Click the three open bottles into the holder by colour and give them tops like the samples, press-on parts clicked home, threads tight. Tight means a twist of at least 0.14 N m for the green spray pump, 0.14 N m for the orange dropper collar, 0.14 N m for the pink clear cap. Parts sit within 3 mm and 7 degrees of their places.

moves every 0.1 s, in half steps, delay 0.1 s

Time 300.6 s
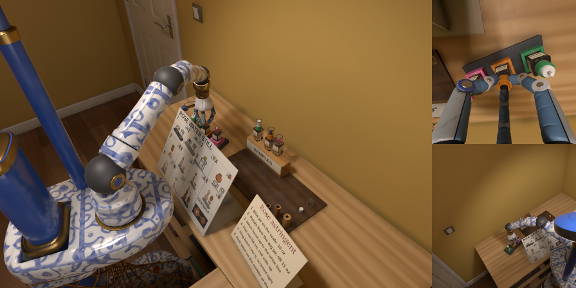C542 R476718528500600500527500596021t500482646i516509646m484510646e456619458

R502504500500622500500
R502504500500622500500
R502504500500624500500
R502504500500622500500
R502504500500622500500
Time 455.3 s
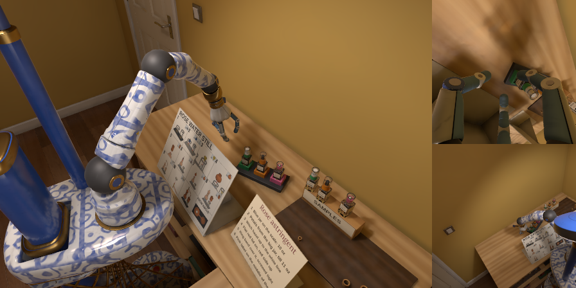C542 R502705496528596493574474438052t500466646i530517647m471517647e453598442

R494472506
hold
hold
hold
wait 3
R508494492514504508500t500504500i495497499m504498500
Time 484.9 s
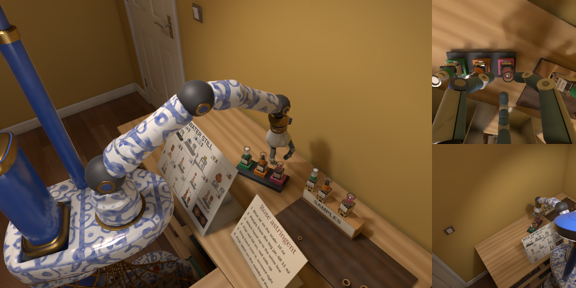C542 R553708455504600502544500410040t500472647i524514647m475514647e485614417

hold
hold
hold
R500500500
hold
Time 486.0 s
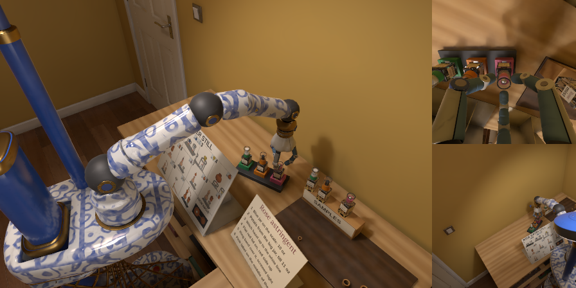C542 R554715455499600499543500410032t500475645i520511645m480512645e488621419

R500524500i496498499m504498499
R500516500t500499501i502501501m498501501
Ri504502502m497502502
Rm496502502
Rm498501501
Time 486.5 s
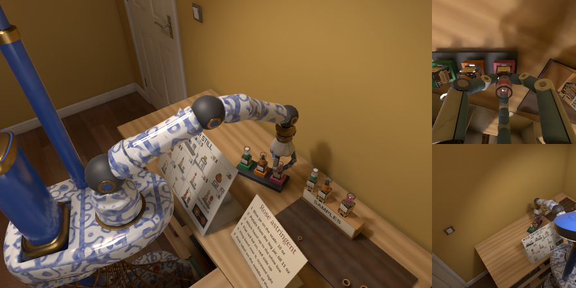C542 R553719455500600499543500410031t500476646i520512646m479512646e488623419

Rt500503500i498499500m502499500
Rt500505500i496498500m504498500
Rt500505500m504498500
Rt500505500i496498500m504498500
Rt500505500i496498500m505497500
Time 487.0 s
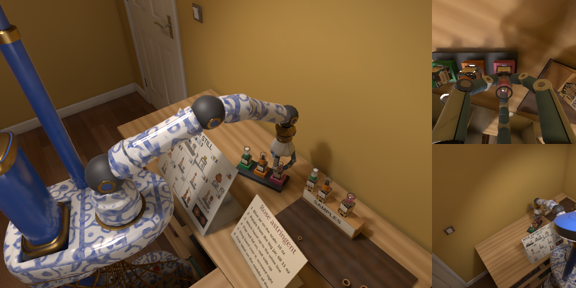C542 R553719455500600500543500410024t500481647i517510647m482511647e488623419

Rt500501500i499500500m501499500
Rt500503498i496497497m505497497
Rt500507496i491495495m509495495
Rt500509495i489493494m512493493
Rt500509496m511494494
Rm510494495
Rt500508497
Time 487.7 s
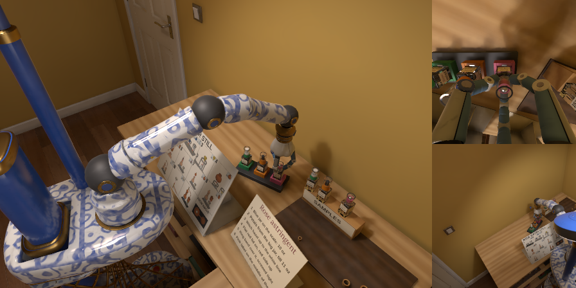C542 R553719455500600500543500410021t500482646i517509646m484510646e488623419

R500498500
hold
hold
R500498500
R500496500
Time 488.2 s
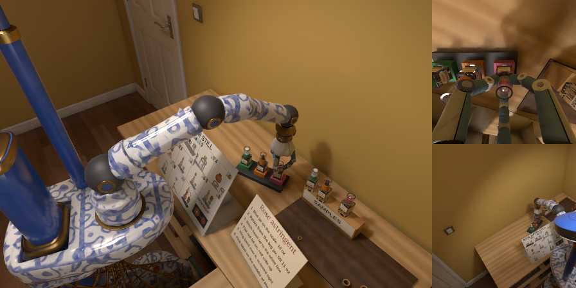C542 R553719455500600500543500410021t500482646i517509646m484510646e488623419

R500492498
R500490498
R500488496
R500488496
R500490498
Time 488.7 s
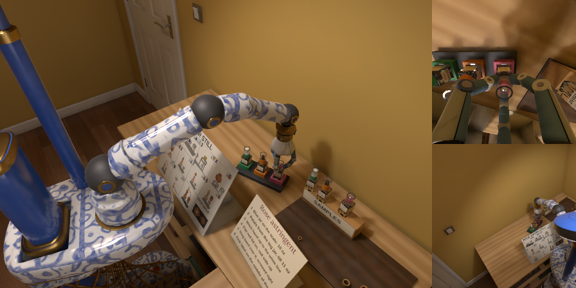C542 R554717455500600500543500410021t500482646i517509646m484510646e488622419

hold
Ri489495495m509493495
hold
hold
hold
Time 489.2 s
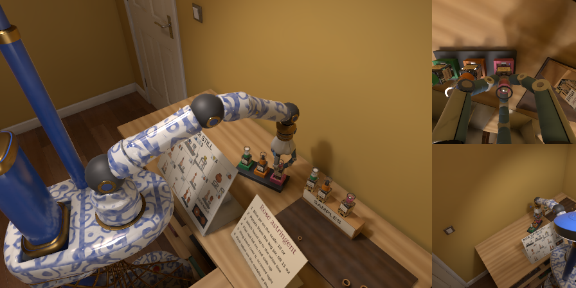C542 R554716455500600500543500410021t500482646i516509646m483510646e488621419

hold
hold
R500504500
R500508500500502500500
R500512500
R500512500
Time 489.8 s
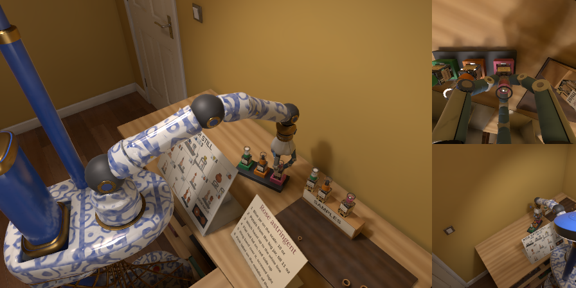C542 R554718455500600500542500409021t500482646i516509646m483509646e488622419

R500512500
R500514500
R498518498
R500524498
R500528498
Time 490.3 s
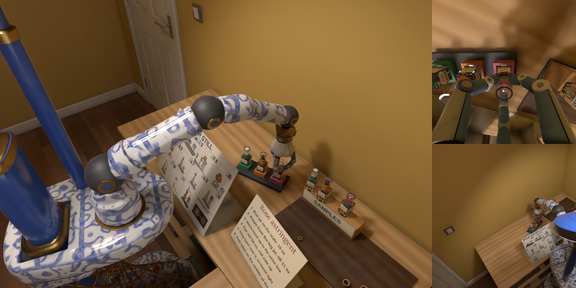C542 R553720455500600500542500409021t500482646i516509646m483510646e489623419

R500530498m511494495
R500530498498502500500
hold
hold
hold
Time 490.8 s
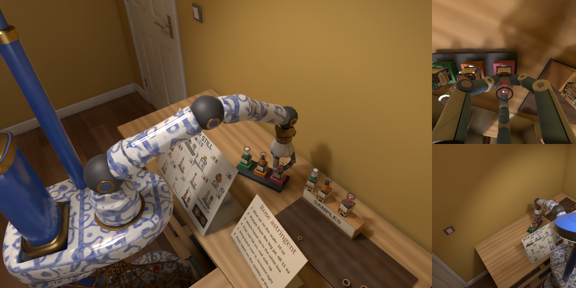C542 R553720455501600501542500409021t500483645i516510645m483510645e489623419

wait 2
R500514498t500506498i492494497m509494497
R500502500t500505498i493495497m508495497
R500498500
R500498500t500505498i494496497m507496497
R500496500t500504499i495497498m506497498
R500494500
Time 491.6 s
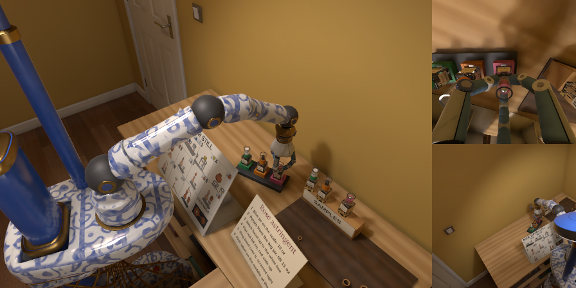C542 R554720455500600500541500409022t500482646i516509646m483510646e488623419

R500492500
R500492500t500505498
R500492500
hold
hold
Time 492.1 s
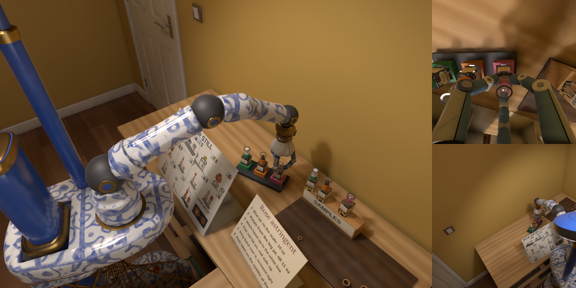C542 R554719455500600499541500409023t500482647i516510646m482510646e488622419

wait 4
R498498500t500502499i497498499m503498499
Rt500500501i501500500m501500500
R500498500t500499500m499500500
Rt500498500i501501500m498501500
Rt500498499i502501499
R498494500t500497500i503502500m498502500
R498470500t500491500i508504500m493504500
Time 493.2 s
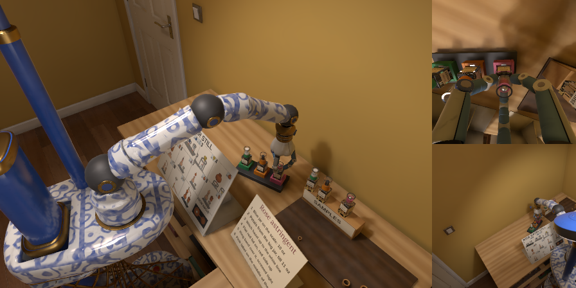C542 R554718455500600500542500409027t500479647i518511646m480511647e488622419

R498442498t500486500i512507501m489507500
R494420498t500486500i512507501m489506500
R488412500502500498500i508505500
R466412503506500490500e454414473
R444416505512500478500
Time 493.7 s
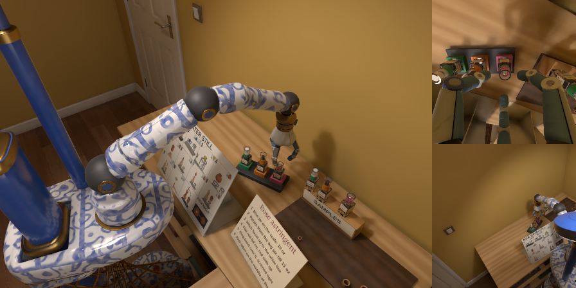C542 R552701455502600501542500409057t500463647i531518647m468518647e481608416

R428420503516498472500i501500500
R426426503516498474500
R438442503512500480500
R454458501508500486500
R474478500506500492500
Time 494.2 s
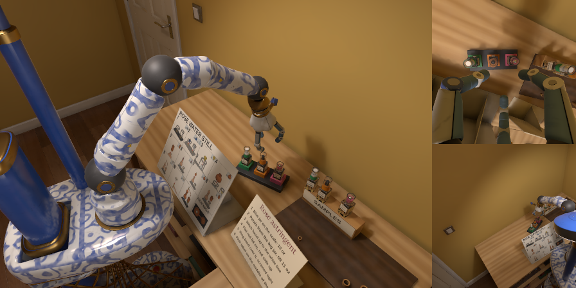C542 R536683456524596513542501409059t500463647i532519647m468519647e458584408

R490492500502500498500
hold
hold
hold
hold
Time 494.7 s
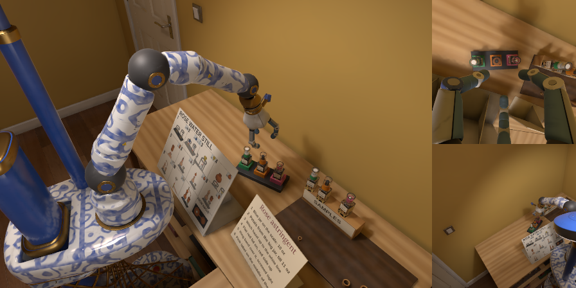C542 R534681457526595514542502409059t500463647i532519647m468519647e457583408

hold
hold
hold
hold
hold
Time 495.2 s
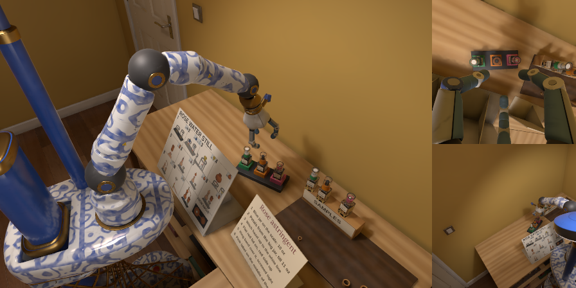C542 R534681457526596514542502409059t500463647i532519647m468519647e457583408

hold
hold
hold
hold
hold
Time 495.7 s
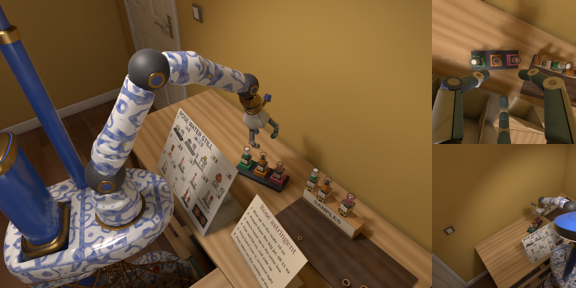C542 R534681457526596514542502409059t500463647i532519647m468519647e457583408

done
